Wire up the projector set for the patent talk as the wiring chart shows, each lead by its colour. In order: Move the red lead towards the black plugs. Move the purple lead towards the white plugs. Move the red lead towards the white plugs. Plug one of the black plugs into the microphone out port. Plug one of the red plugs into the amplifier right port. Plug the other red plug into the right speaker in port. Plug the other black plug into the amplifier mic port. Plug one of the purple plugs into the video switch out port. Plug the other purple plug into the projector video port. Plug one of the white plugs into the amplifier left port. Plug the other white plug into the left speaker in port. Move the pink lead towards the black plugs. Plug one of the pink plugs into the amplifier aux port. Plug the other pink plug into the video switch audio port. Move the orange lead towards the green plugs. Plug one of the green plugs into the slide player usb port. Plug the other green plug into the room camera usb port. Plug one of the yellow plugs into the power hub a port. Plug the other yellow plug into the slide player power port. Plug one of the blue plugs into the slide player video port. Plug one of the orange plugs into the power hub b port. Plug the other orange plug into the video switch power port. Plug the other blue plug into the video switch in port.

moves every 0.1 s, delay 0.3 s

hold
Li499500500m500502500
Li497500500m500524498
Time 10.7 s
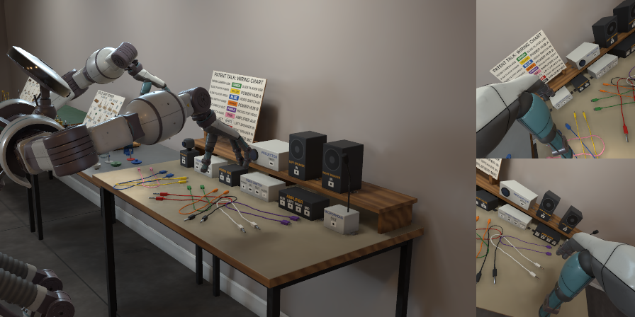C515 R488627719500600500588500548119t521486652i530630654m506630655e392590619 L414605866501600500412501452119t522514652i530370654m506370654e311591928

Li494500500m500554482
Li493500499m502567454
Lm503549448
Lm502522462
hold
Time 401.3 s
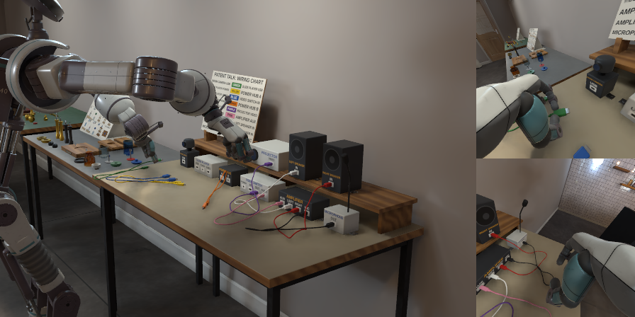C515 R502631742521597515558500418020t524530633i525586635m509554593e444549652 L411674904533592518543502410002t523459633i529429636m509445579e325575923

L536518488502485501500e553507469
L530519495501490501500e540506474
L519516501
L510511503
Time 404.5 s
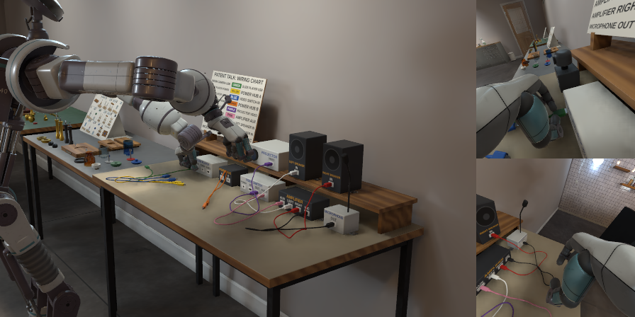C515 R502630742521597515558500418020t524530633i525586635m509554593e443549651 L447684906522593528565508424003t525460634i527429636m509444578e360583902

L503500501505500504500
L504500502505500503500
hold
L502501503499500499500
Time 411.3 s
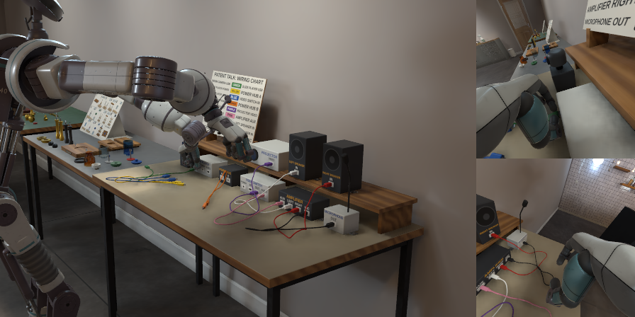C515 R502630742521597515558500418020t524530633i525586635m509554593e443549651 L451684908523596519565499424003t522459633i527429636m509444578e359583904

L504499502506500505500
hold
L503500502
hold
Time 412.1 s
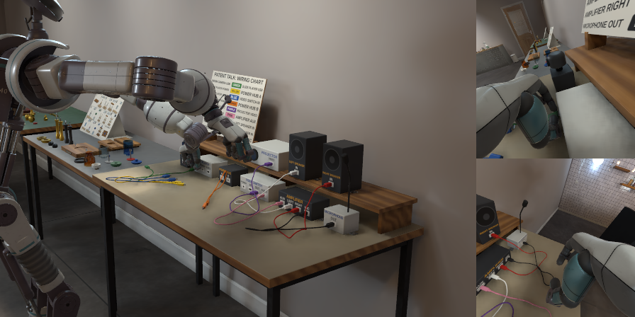C515 R502630742521597515558500418020t524530633i525586635m509554593e443549651 L451683908517595526565509425003t522459633i527428637m509444578e363583900

L488500491
L482500487t506477487i505523484
L478500485t506480489i504520486m500500498
L480500486t505484492i503516490m500500497
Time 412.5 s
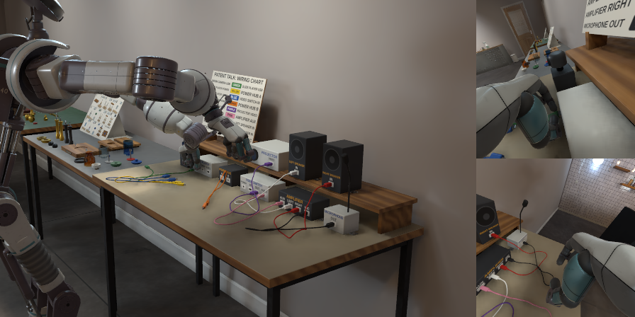C515 R502631742521597515558500418020t524530633i525586635m509554593e444549651 L450683907518595526565508425003t522459633i527428637m509444578e362583901

L483500488i503517489m500500499
L489500491t505481489i504519487m500500501
L493500495t504484492i502516490m500500501
L497500498t502488494i499512492
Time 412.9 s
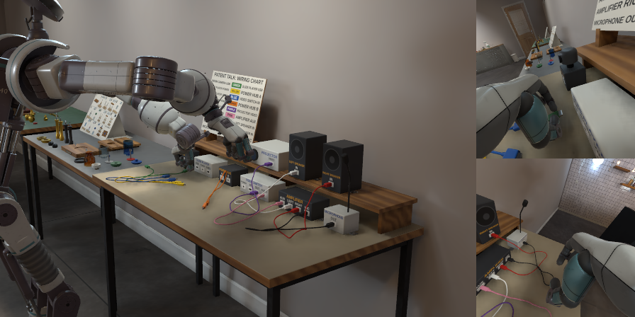C515 R502631742521597515558500418020t524530633i525586635m509554593e443549651 L442683901518595526565508425003t523459633i527429637m509443576e358583904

Lm500500501
Li502511493
hold
hold
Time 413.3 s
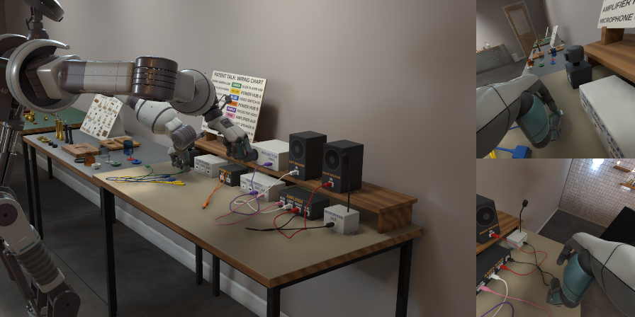C515 R502631742521597515558500418020t524530633i525586635m509554593e443549651 L439683899518595526565508425004t525460634i527429636m509443577e357583905

hold
hold
hold
hold
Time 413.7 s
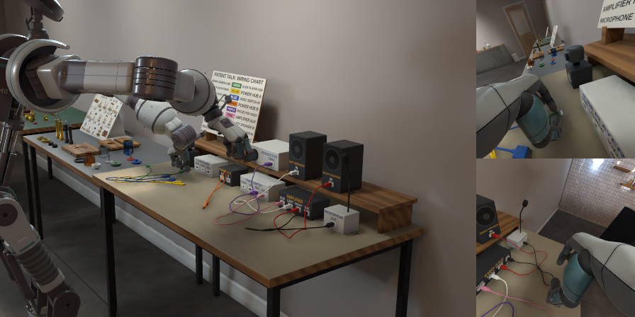C515 R502631742521597515558500418020t524530633i525586635m509554593e443549651 L439683899517595526565508425004t525461634i527429636m509443578e357583905

hold
L499500500500502498500
L498501501499504496500
L496503503499508494500
L495505504498510492500
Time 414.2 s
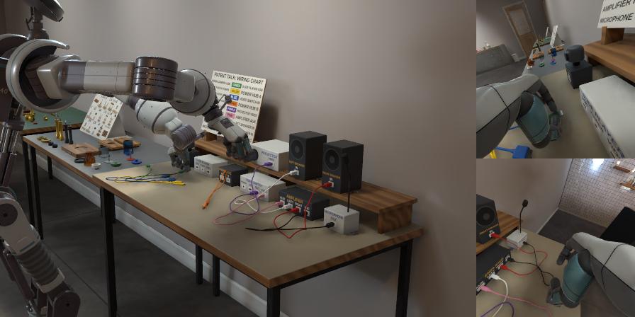C515 R502631742521597515558500418020t524530633i525586635m509554593e443549651 L439683899518595526565508425004t525461634i527429636m509443578e357583905

L495509504499509493500t502484492i503512493
L497512502499505495500
L500511500t501486493i502511494
L501508500
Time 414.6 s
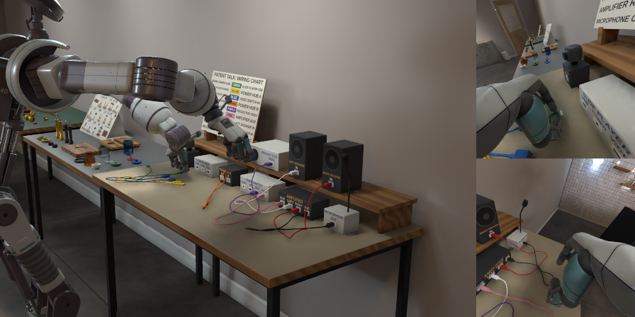C515 R502631742521597515558500418020t524530633i525586635m509554593e443549651 L438685900528593522557502418004t525461634i527429636m509443578e350582910

Lt501485492i501513492
Lt502483491i503516491
Lt502480489i504519489
Lt502478488i503521487
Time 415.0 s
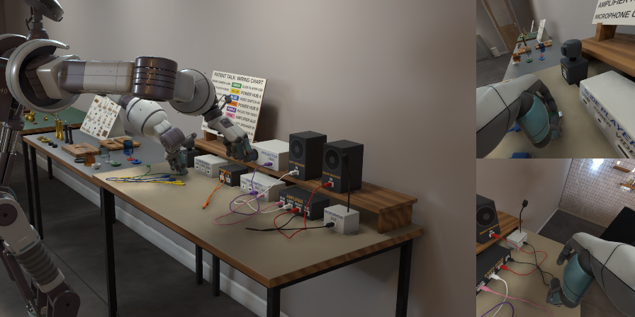C515 R502631742521597515558500418020t524530633i525586635m509554593e443549651 L438688900532593520555500416003t525460633i527428636m509443578e349583910

Lt502475486i502523485
Lt504473483i505525482
hold
hold
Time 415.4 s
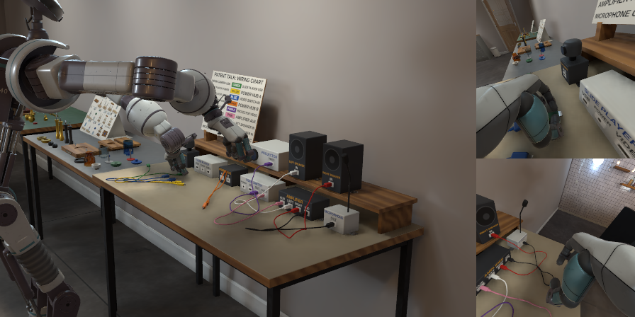C515 R502631742521597515558500418020t524530633i525586635m509554593e443549651 L438688901532593520555500416003t525460633i528428636m509443578e349583910

L500500500500500500500
hold
hold
hold
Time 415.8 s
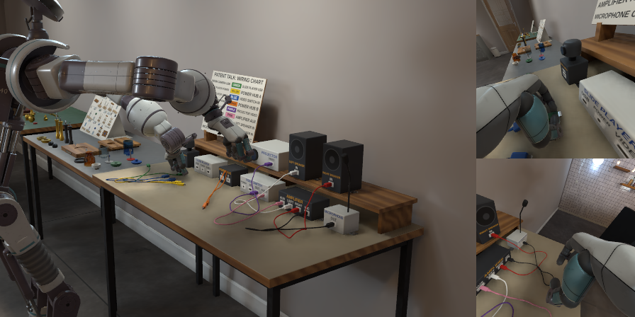C515 R502631742521597515558500418020t524530633i525586635m509554593e444549651 L438688901532593520555500416003t524460633i527428636m509443578e349583910

Lt503475485i505523484
L499502500t501488494i502511494
L499503500t500501500i500501500
Li500499500
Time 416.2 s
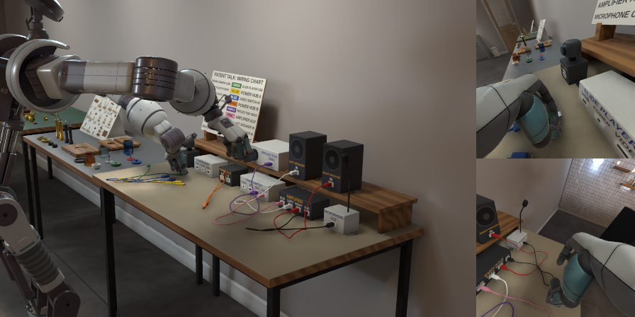C515 R502631742521597515558500418020t524530633i525586635m509554593e443549651 L438688901532593520554500416003t524459633i527428637m509443578e349583910

L499503500t500501500
Lt500501500i500498500
Lt500503500i500497500
Lt500506500i499493499m500501502
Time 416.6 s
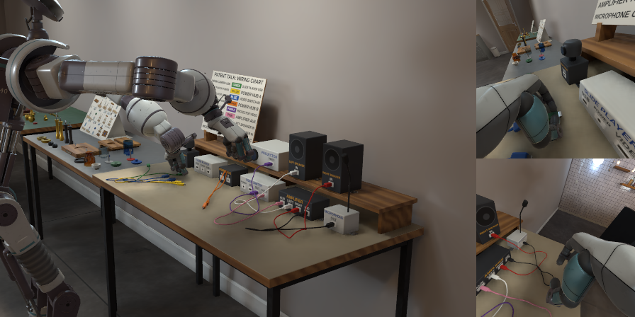C515 R502631742521597515558500418020t524530633i525586635m509554593e443549651 L438688901532592520555500416004t525460633i527428636m509443578e349583910

Lt500510502i499490499m500502508
Lt500506500m500502509
Lt499501500i499496500m500502509
Lt500497499m500500507
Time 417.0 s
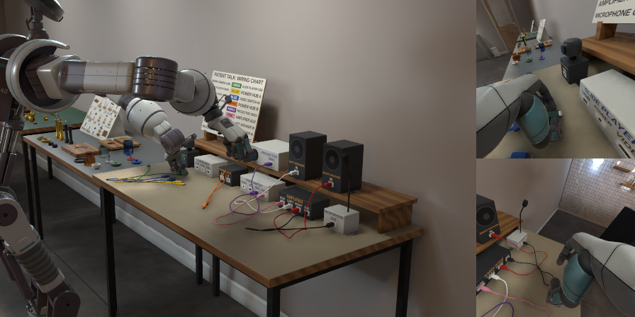C515 R502631742521597515558500418020t524530633i525586635m509554593e443549651 L438689901532593520555500416011t525465633i527423636m509444579e349584910

Lm500500505
Lt500499500m500499503
hold
Lm500500501
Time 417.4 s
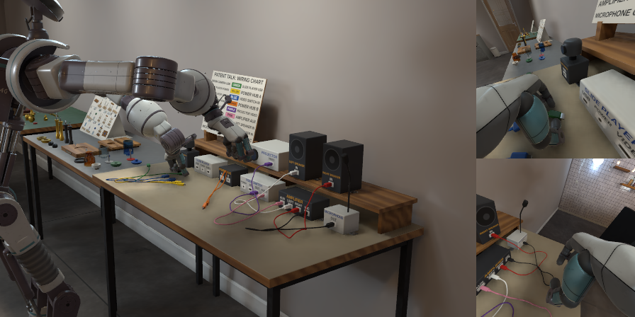C515 R502631742521597515558500418020t524530633i525586635m509554593e443549651 L438689901532593520555500416015t524467633i525417636m509446590e349584910

hold
L499500499500499500500
L498501497500496500500
L497502494500491501500
L496503491500487501500
L497504492500488501500
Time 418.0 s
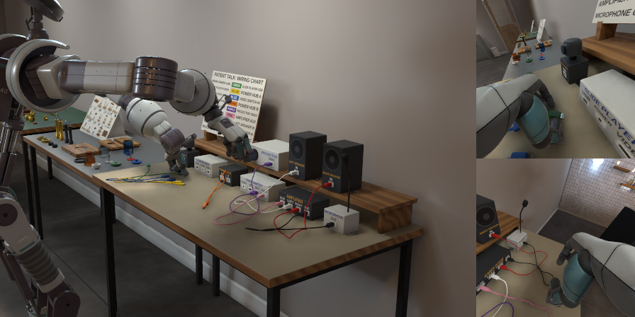C515 R502631742521597515558500418020t524530633i525586635m509554593e443549651 L438689900532593521555500417015t524467633i525417636m509446593e349584910

L497505496500493500500
L498505498500497500500
hold
hold
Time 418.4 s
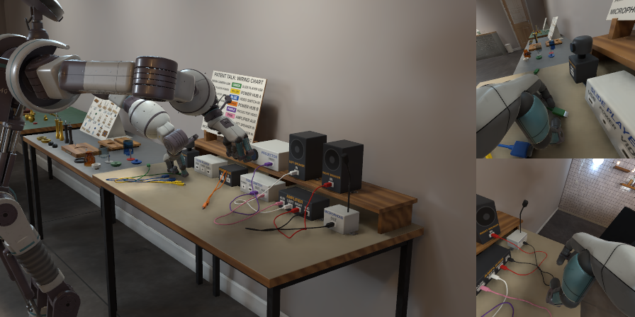C515 R502631742521597515558500418020t524530633i525586635m509554593e443549651 L436689898528593525567500426014t525466633i526417635m509446593e352587907

Li500499500
Lt498500501
hold
L499502500t497501501i500499501
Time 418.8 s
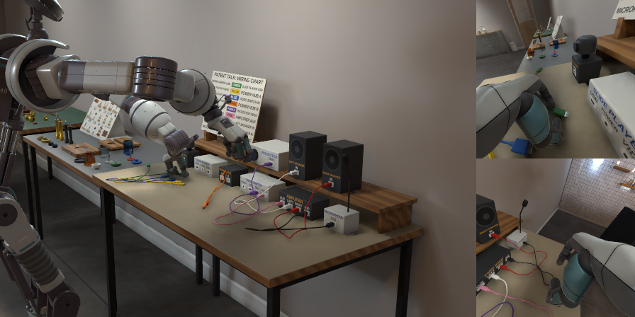C515 R502631742521597515558500418020t524530633i525586635m509554593e444549652 L436690898528593526568500427014t526466633i526417635m509446593e352587907

L499499501500501501500
L500494501500503501500t496502501
L500491502500508500500
L500492504500519499500t500501500
L499496506500529500500t502499500i500501500
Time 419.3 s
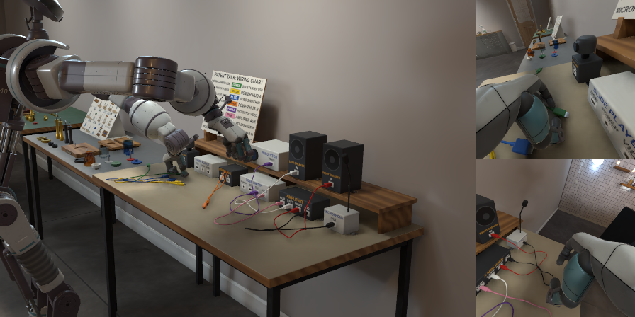C515 R502631742521597515558500418020t524530633i525586635m509554593e443549651 L436689898527593525567500426015t523466633i526417635m509446593e352587908

L498499507500534500500
L499500506500532500500
L499505504499523499500
L500509502499512499500
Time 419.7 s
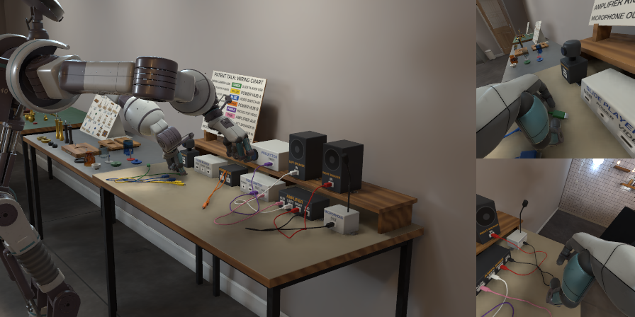C515 R502631742521597515558500418020t524530633i525586635m509554593e443549651 L436687899534593515539500408015t524467634i526417635m509446593e345580914

L500510500
L500506500500501500500
hold
Lt500501500
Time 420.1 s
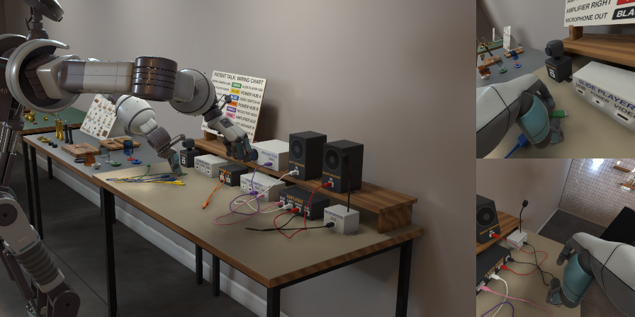C515 R502631742521597515558500418020t524530633i525586635m509554593e443549651 L436689900537593507519500402014t524466634i526418635m509446593e340578917

hold
L500502501
hold
Lt500497500i500504500
Lt500496500i500505500
hold
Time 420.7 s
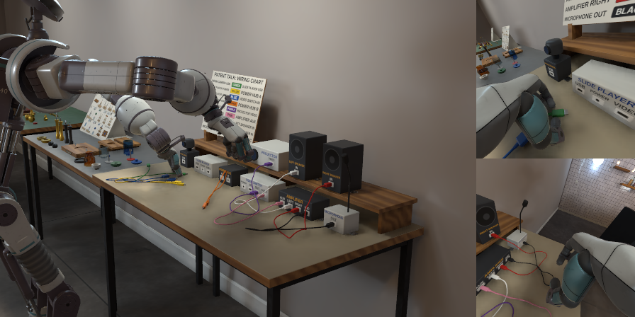C515 R502631742521597515558500418020t524530633i525586635m509554593e443549651 L436689900537593507518500402014t524466633i526418635m509446593e339578917

Lt500497500i501505500
Li500505500
hold
Lt499498500i500505500
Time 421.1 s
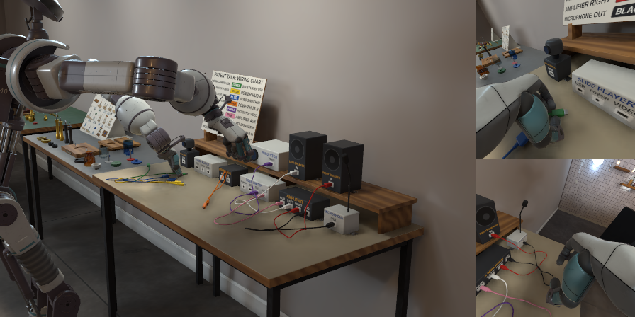C515 R502631742521597515558500418020t524530633i525586635m509554593e443549651 L436689900537593507518500402008t525463633i526423635m509446593e340578917

Lt500495498i501506497m500500499
Lt501485493i503515491m500500496
Lt503476487i505522485
Lt503475487i505523485m500500496
Li505524485m500500496
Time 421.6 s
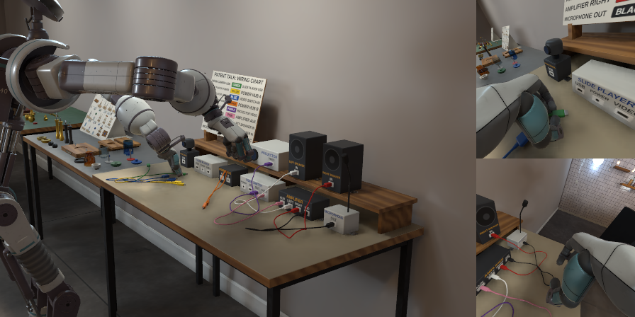C515 R502631742521597515558500418020t524530633i525586635m509554593e443549651 L436689900537593507518500402004t525461632i527428635m509446592e340578917

Lt502473486i505525484m500500496
Lm500500496
L500502500i505525483m500500496
Lm500500496
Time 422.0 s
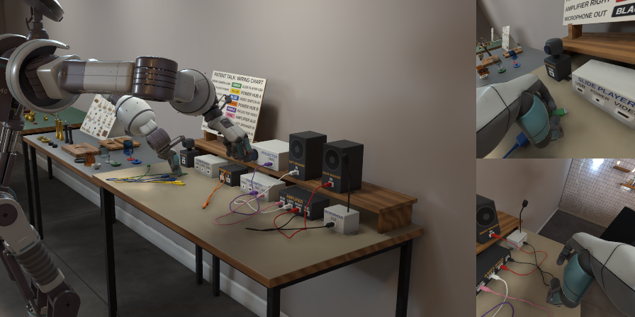C515 R502631742521597515558500418020t524530633i525586635m509554593e443549651 L436689900537593507519500402003t526460632i527428635m509446587e340578917

hold
Lm500499497
L499499500
L499494500
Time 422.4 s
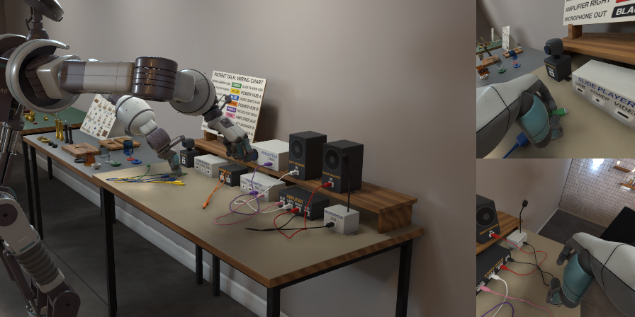C515 R502631742521597515558500418020t524530633i525586635m509554593e443549651 L436689900537593507519500402002t525459633i527428636m509446582e340578917

L498483499500498500500t503475485m500499499
L496473497501495500500t502478488i504523485m500499498e500485503
L495474493501486500500t502482491i504519488m500499497e509491497
L495483489502476500500t501485493i503517490e521503488
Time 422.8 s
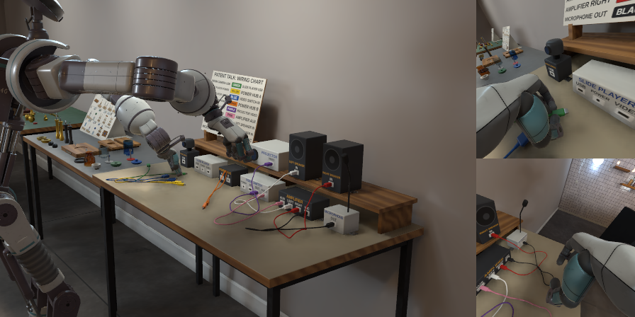C515 R502631742521597515558500418020t524530633i525586635m509554593e443549651 L436688900536593507519500402003t525459633i527427636m509445579e339577918

L497493487503469501500t501483491i503519488m500500499
L498500487503466502500t502480489i505521486m500500501
L502506491503469503500t503477487i505523484
L505511496502475502500t503474485i504525482
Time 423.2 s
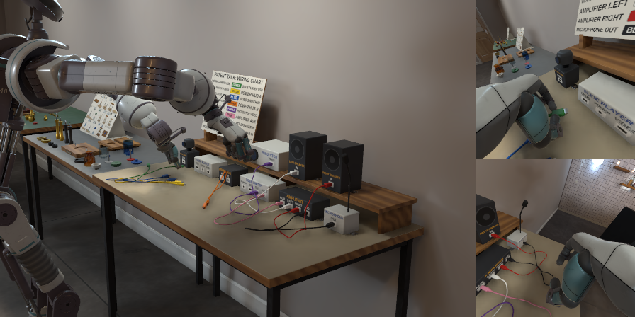C515 R502630742521597515558500418020t524530633i525586635m509554593e443548652 L433679897535592517541501409003t525459633i527428636m509444577e345576914

L507513500502484501500i506526482
L506512502501493501500
L504508502
L502504502500500500500t503478488i505522485
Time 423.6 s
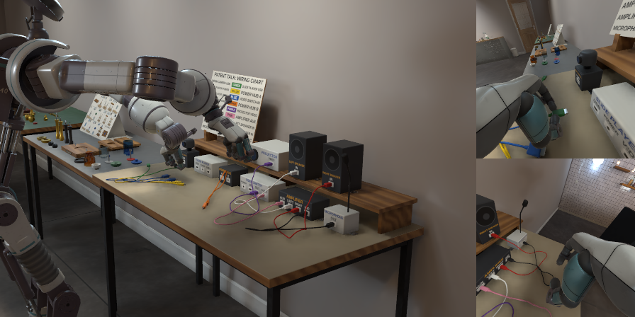C515 R502631742521597515558500418020t524530633i525586635m509554593e444549652 L434681895523592531572505431003t525459633i527428636m509444578e354585906

Lt502482491i504519488m500500498
Lt502486493i504516490
Lt501489494i502513492m500500499
Li500513492m500500501
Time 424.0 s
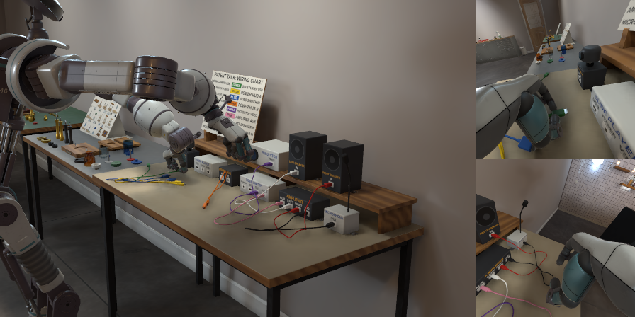C515 R502631742521597515558500418020t524530633i525586635m509554593e443549652 L435684896522592532574506434003t525459633i527428636m509444578e356587905

hold
hold
Lt503487494i502511493m500500501
hold
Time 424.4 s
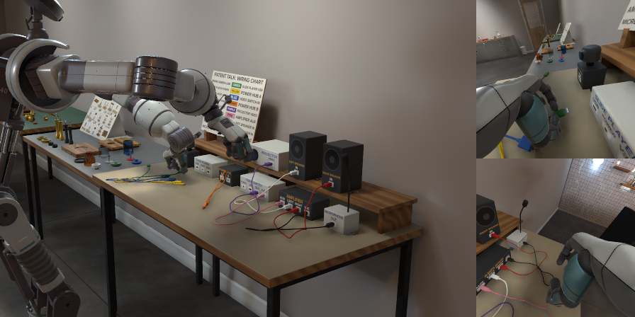C515 R502631742521597515558500418020t524530633i525586635m509554593e443549652 L435684896522592532574506433004t523460633i527429635m509444577e356587905

L500500501500503500500
L499501502499508499500
L498501504498515499500
L496501506498521499500
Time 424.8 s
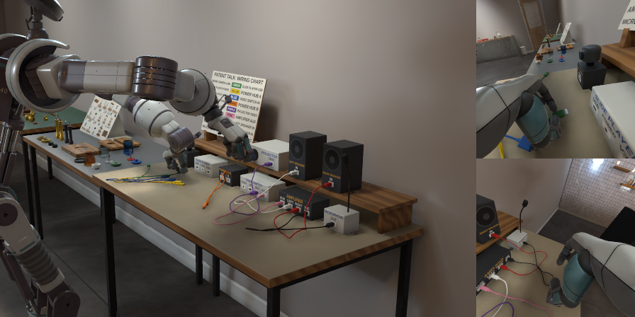C515 R502631742521597515558500418020t524530633i525586635m509554593e443549652 L435684896522592532574506433004t524460633i527429635m509444578e356586905

L496501508497527499500t503486494i502511494
L495504508497529498500t504483492i503514492m500501501
L496506508497525498500t504480490i503516490
L497509505498518499500t504478488i503519488
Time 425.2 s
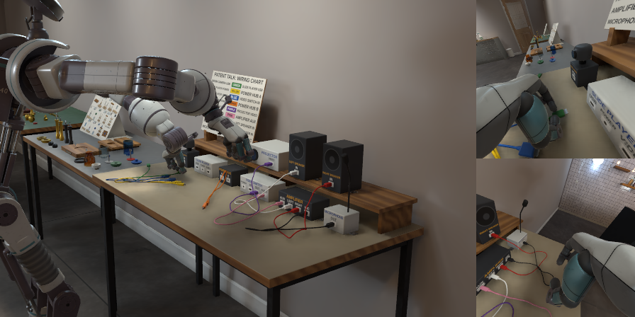C515 R502631742521597515558500418020t524530633i525586635m509554593e443549651 L435685897529593524557504418004t524461633i527429635m509444578e349582911

L499509502499510499500t503476487i502521486
L500507501t503475485i502523484
L500505500t503476486i503522486
Lt504473484i505524483
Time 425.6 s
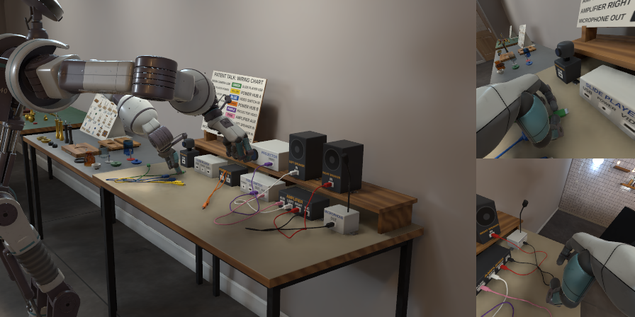C515 R502630742521597515558500418020t524530633i525586635m509554593e443549651 L434688899536593511530500404003t525460633i529429635m509444579e341578916

hold
hold
L500501500500500500500
hold
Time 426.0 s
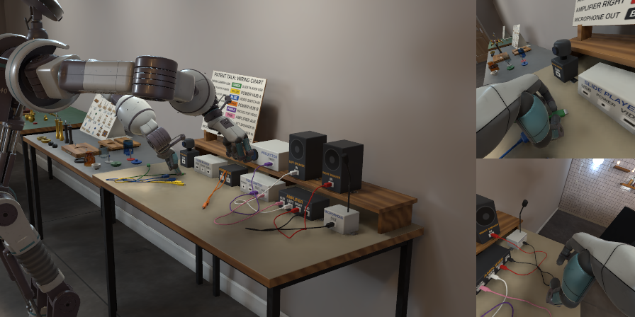C515 R502631742521597515558500418020t524530633i525586635m509554593e444549652 L434688899537592511528500404003t526460634i528429635m509444579e340579916

hold
hold
L500500500500500500500
hold
hold
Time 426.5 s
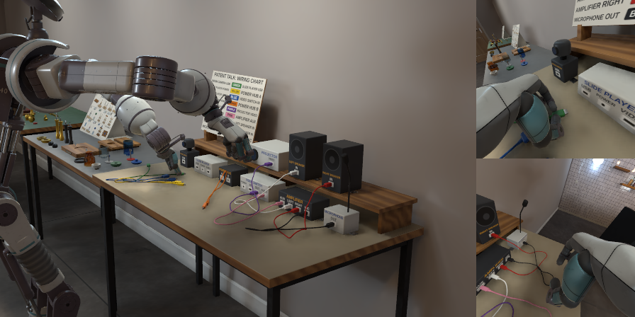C515 R502631742521597515558500418020t524530633i525586635m509554593e444549652 L434688899537592510527500404003t526460634i527429635m509444579e340578916

hold
Lt502476487i504521487
L500502500t501489495i502509495
L500503500500499501500t500501500i499500500
L500504500i500499500
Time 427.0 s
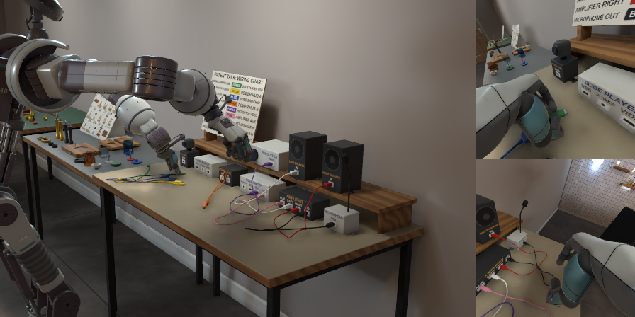C515 R502631742521597515558500418020t524530633i525586635m509554593e443549652 L434688899537592510527500404003t526460634i527429635m509444579e340578916

Lt500502500
Li500498500
Lt500503500i500497500
Lt499506500i498492500m500501503
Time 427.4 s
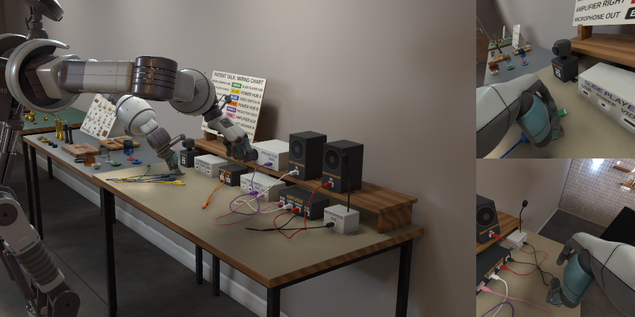C515 R502631742521597515558500418020t524530633i525586635m509554593e444549652 L434688899536593511528500404004t527461634i527428635m509444579e340579916

Lt498509500i498490500m500500507
Lt498505500m500502509
Lt498501500m500501509
Lt499498500m500500507
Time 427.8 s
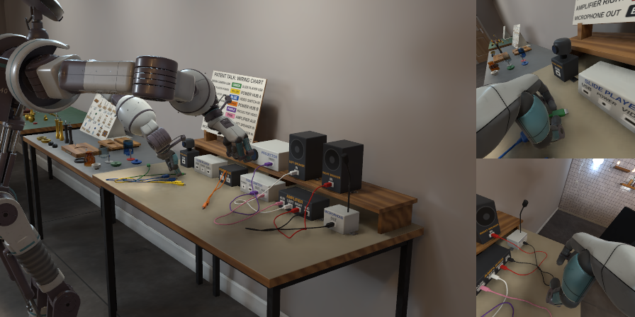C515 R502631742521597515558500418020t524530633i525586635m509554593e443549652 L434689899536593511528500404011t526465634i527423635m509445580e340579916

hold
hold
Lm500500501
Lm500500501
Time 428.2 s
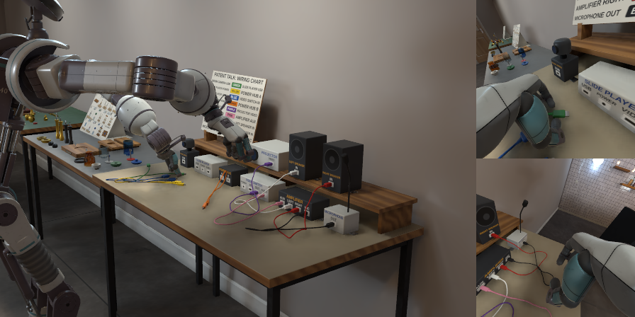C515 R502631742521597515558500418020t524530633i525586635m509554593e443549652 L434689899536593511528500404016t524468634i525417636m509446591e341579916

hold
L501501500500501500500
L501501499500503500500
L501503499500505500500
L501504499499506500500
L501505499499505501500
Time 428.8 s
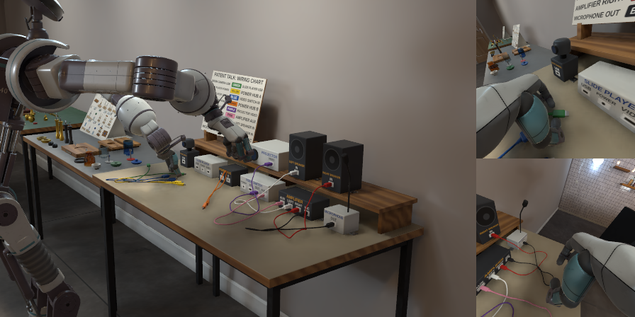C515 R502631742521597515558500418020t524530633i525586635m509554593e443549652 L434689899536593510526500404016t524467634i525417636m509446593e340579916

L501506499500503501500
Lt499501500
hold
hold
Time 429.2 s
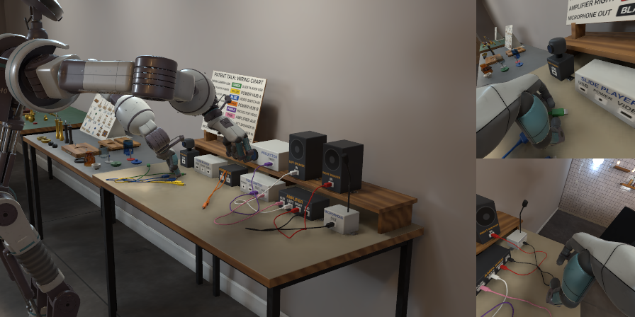C515 R502630742521597515558500418020t524530633i525586635m509554593e444548652 L434689899536593507520500402015t525466633i526417635m509446593e340578917

hold
L500504500t499502501
L500503500t499502502
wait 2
Lt499499501i500503501
Lt500496501i501504501
L500503500500500500500i501505500
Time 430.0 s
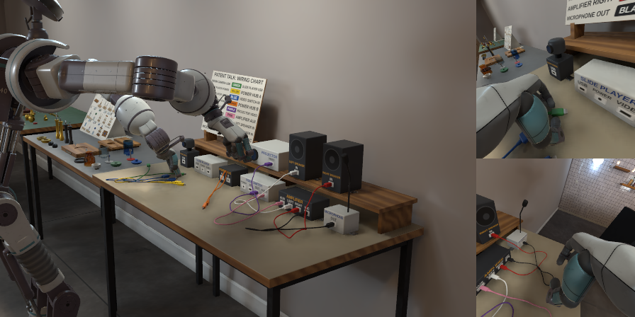C515 R502631742521597515558500418020t524530633i525586635m509554593e444549652 L435689899536593507520500402014t524466633i526417635m509446593e340578917

Li501505500
Li500505500
Lt499498500i500505500
Lt499498500i500505500
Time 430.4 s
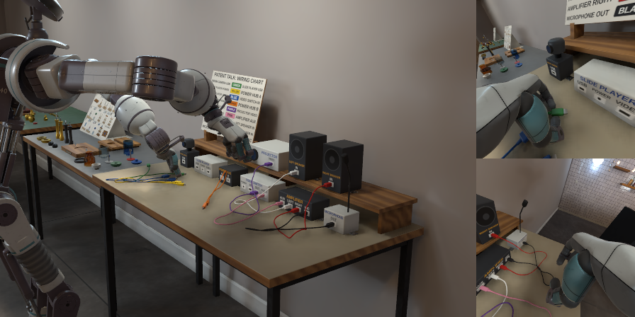C515 R502631742521597515558500418020t524530633i525586635m509554593e443549651 L435689898536593507520500402009t525463633i527422635m509446593e340578917

Lt499501500i500502500
Lt501492497i502509496m500500498
Lt502482491i504517489m500501496
Lt503474486i505523484
Lm500500496
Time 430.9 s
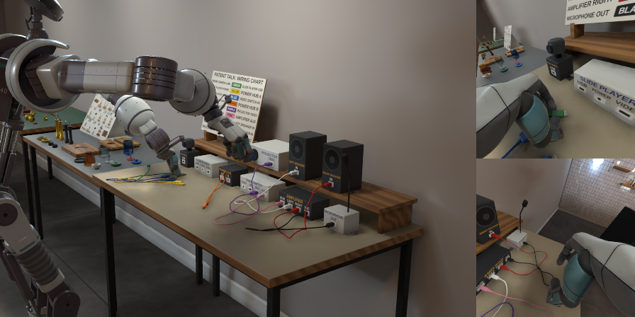C515 R502631742521597515558500418020t524530633i525586635m509554593e443549652 L435689899536593507520500402006t525462633i527427636m509446593e340578917

L500502500t502474487i502525484m500500496
Lm500500496
Lm500500496
Lm500500496
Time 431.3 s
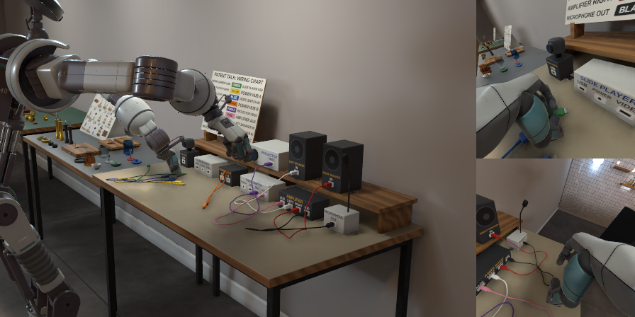C515 R502630742521597515558500418020t524530633i525586635m509554593e443549652 L435690899536593507520500402002t525460632i528428635m509446588e340578917

hold
Lm500500496
L499504500
hold
